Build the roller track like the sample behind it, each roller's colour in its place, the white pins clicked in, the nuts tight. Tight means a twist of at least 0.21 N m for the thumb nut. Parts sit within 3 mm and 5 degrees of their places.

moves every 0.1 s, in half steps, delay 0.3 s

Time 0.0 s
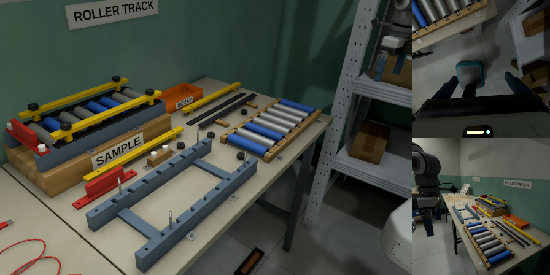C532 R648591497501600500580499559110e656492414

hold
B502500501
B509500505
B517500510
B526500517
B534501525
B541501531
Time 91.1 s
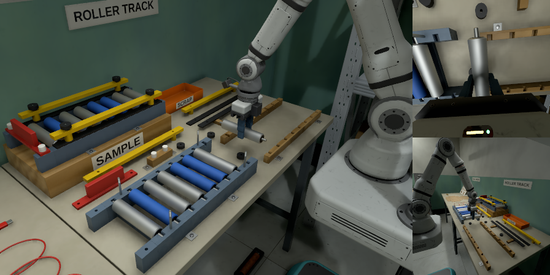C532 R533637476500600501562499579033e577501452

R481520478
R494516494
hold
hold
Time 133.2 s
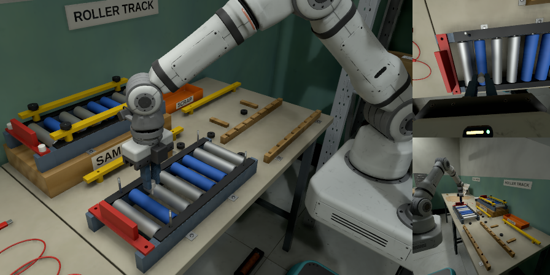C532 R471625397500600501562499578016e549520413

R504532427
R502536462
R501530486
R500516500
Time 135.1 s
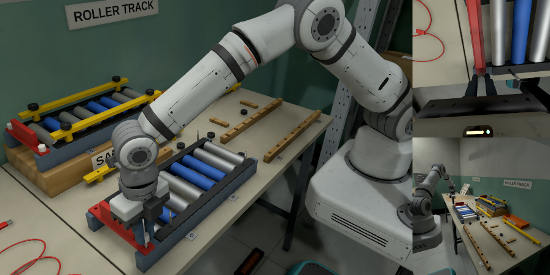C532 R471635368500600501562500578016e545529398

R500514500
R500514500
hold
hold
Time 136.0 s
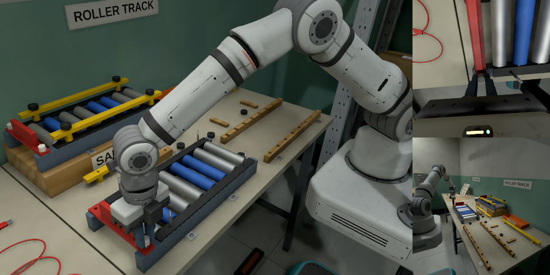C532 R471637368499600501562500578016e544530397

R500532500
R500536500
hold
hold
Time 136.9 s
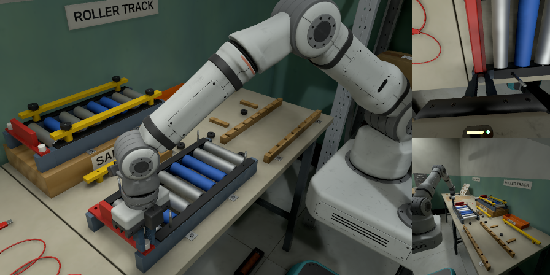C532 R471640368499600500562500578016e543532397

hold
R500494500
hold
hold
R500500500
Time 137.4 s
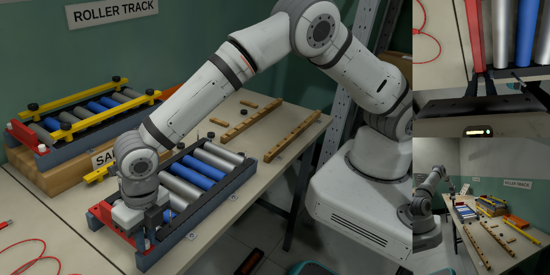C532 R471640368499600501562500578016e544532397

hold
hold
hold
R500500500500500500512
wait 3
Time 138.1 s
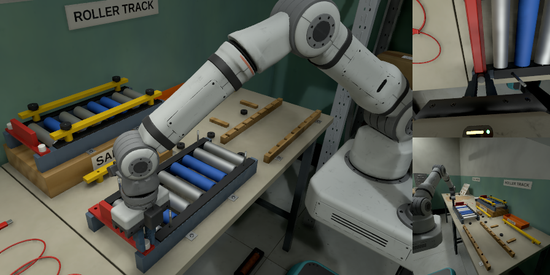C532 R471640368499600501562500578016e543532397

hold
hold
R499464503
R500432512
R494414544
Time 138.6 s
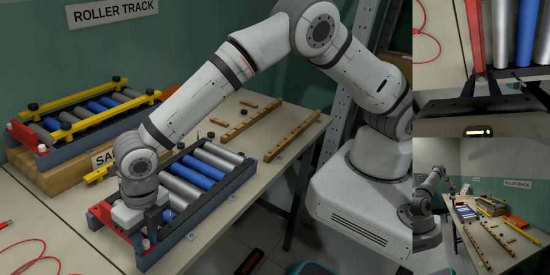C532 R471640368499600501562500578028e543532397

R491428583
R484454612
R485480627
R483494630
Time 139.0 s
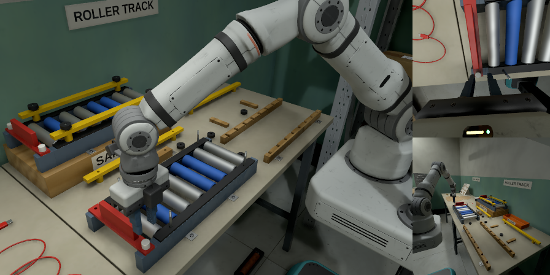C532 R470628374499600501562500578028e547526400

R483500632
R483500632
R483500632
R483498630
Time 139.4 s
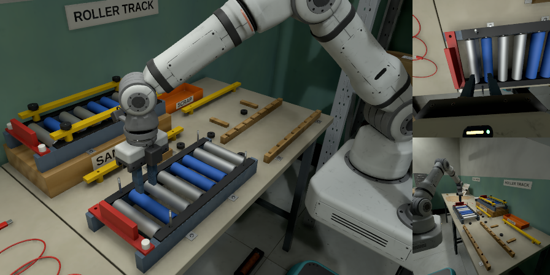C532 R468623399499600500562500578028e548521413

R483500630
R483500630
R483502630
R485512627
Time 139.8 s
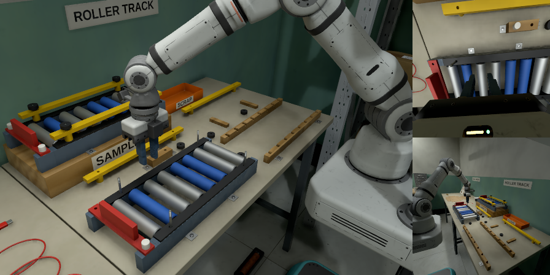C532 R465623426500600500562500578028e547520425

R486526617
R488542591
R491554559
R496550530
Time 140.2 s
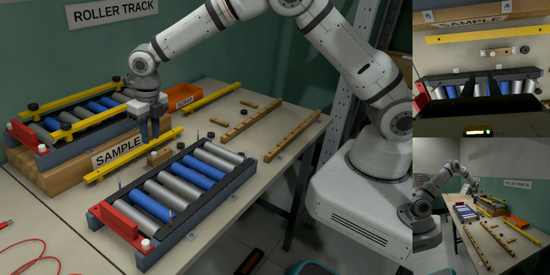C532 R463625452500600500562500578028e544523438

R500536512
R501518502
hold
hold
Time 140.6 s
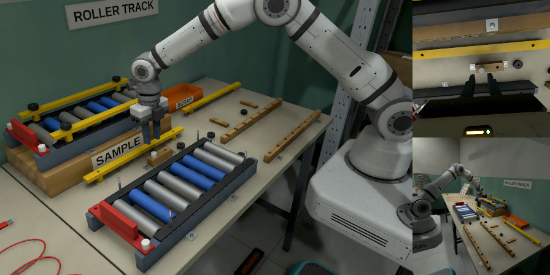C532 R461635463500600501562500578028e540529445

hold
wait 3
R500530500500498500500
R502558499
R502566499
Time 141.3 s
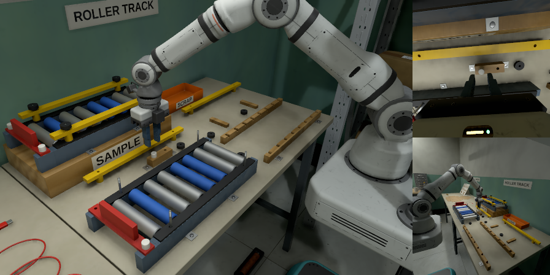C532 R461636463500600501562500578028e539530445

R500546500
R502522499
hold
R500500500
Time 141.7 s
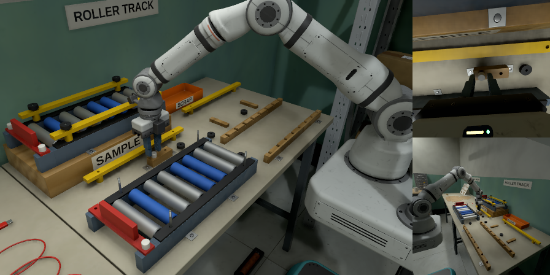C532 R461646463500600501561499579028e537534446

hold
hold
R500498500500500500481
hold
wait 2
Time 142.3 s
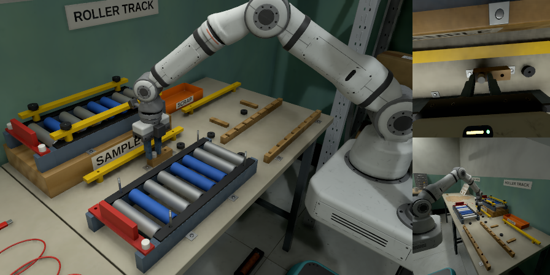C532 R462648463500600501561500579028e536536446

hold
hold
hold
hold
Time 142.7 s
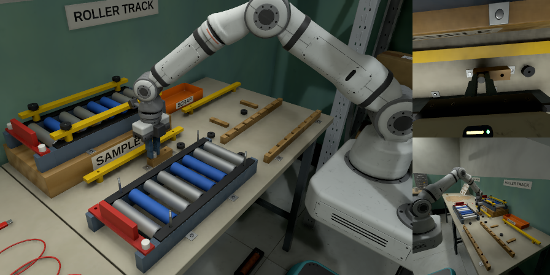C532 R462648463500600501561500579016e536536446

R500466500
R495432496
R477408474
R454416445
R430444418
R421476402
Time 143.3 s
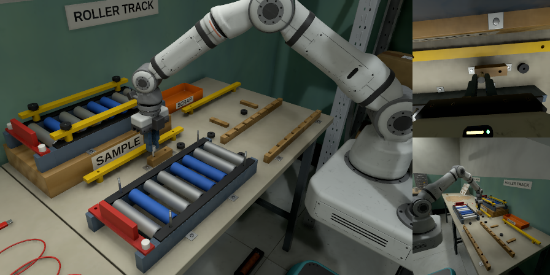C532 R461639462499600501562500579016e538533446

R429496386
R441500375
R460498369
R473500367
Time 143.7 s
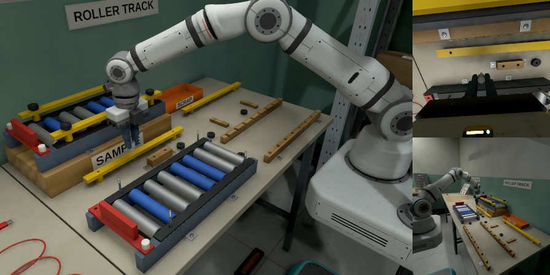C532 R447629446500600501562499579016e534536438

R482500366
R488500370
R492502386
R496508409
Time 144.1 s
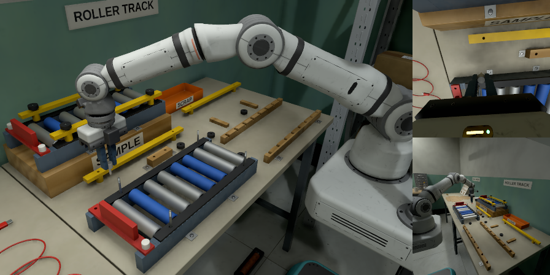C532 R438629420500600501562499579016e528547425

R496516443
R499520473
R499514494
hold
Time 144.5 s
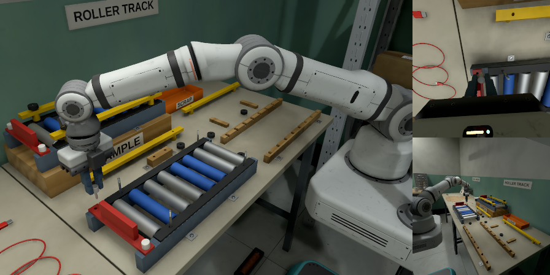C532 R436630398500600501562499579016e526555413

hold
hold
R500500500
hold
hold
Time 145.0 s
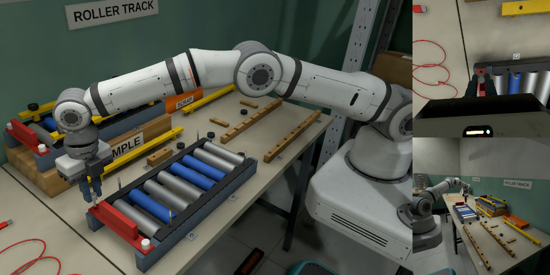C532 R436633396500600501562500579016e526557412

R500502500
R502506499
R502510499
R500512500
R500512500
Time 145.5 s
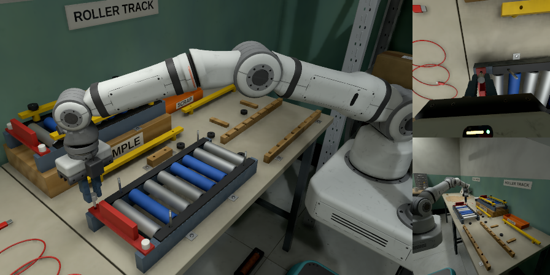C532 R435633396500600501562500579016e526557411

R500512500
R500512500
R500512500
R500512500
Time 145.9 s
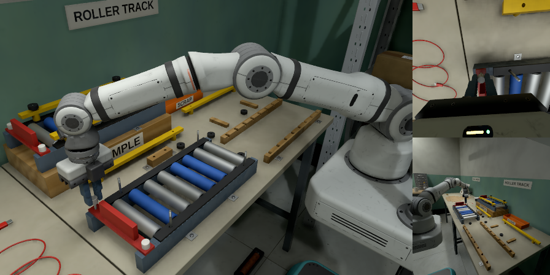C532 R436636396500600501562500579016e525558411

hold
hold
R500516500
R500524500
R500528500
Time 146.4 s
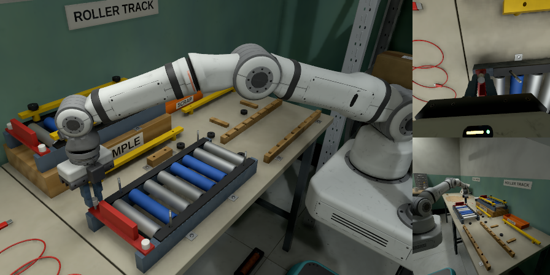C532 R436636396499600501562500579016e525559411

R500524500
R500530500
R500534500
hold
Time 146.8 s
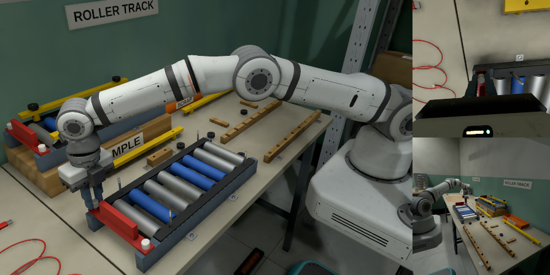C532 R436638396499600501562500579016e525560411

R500524500
hold
hold
R500512500
